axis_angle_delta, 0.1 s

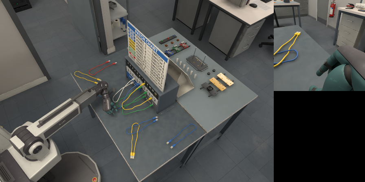R 603 -117 61, 25 -51 -82, -90 -44 0, 9, tips 15 27 122, 15 67 123, 7 36 87, -9 31 78, -18 32 70. Base. Camera 134 -762 1400, 44 40 -80, 67 -74 0

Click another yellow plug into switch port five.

position: 0.0 0.1 0.0; gripper: 0.9; thumb: 0.1 0.0 0.0; index: 0.0 0.0 0.0; middle: 0.0 0.0 0.0; ring: -0.1 0.0 0.0; little: 0.0 0.0 0.0
base: 0.8 3.1 0.0
